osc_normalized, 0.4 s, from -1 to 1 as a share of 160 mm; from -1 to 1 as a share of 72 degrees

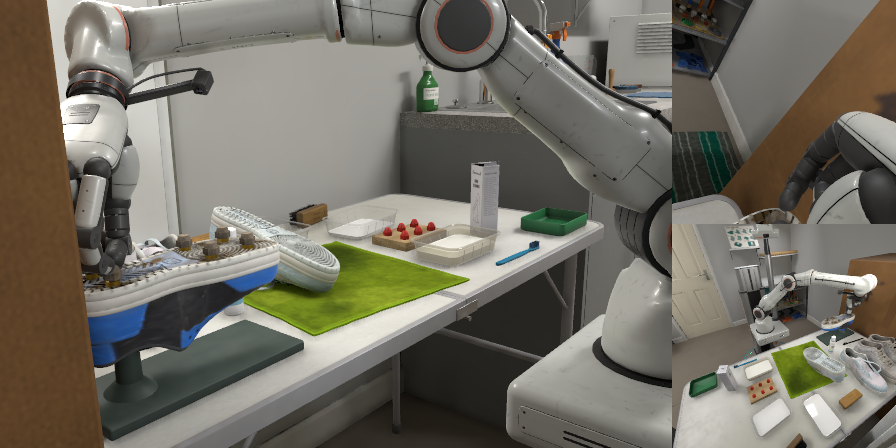R 454 535 862, -10 8 -99, -68 72 13, 4, tips 25 47 155, 26 81 157, 9 63 90, -14 61 80, -31 59 73. Base. Camera -164 844 1072, 66 -71 -24, -73 -68 -3

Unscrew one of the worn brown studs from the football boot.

[0.013, -0.009, 0.009, -0.002, -0.003, -0.430, 0.88, -0.001, -0.005, 0.000, -0.006, 0.043, 0.000, 0.000, -0.015, 0.071, 0.002, -0.023, 0.057, -0.005, -0.014, 0.034, 0.000, 0.000, 0.000]
